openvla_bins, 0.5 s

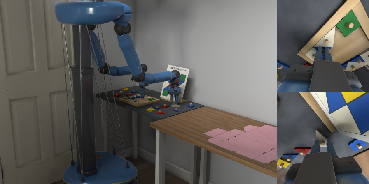R 282 84 2698, 0 97 26, 99 -5 17, 26. L 39 22 2883, 0 96 26, -27 25 -93, 11. Base. Camera 810, 0 -97 -26

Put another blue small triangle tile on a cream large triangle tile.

128 128 128 130 128 128 2 128 128 128 128 128 128 64 128 128 128
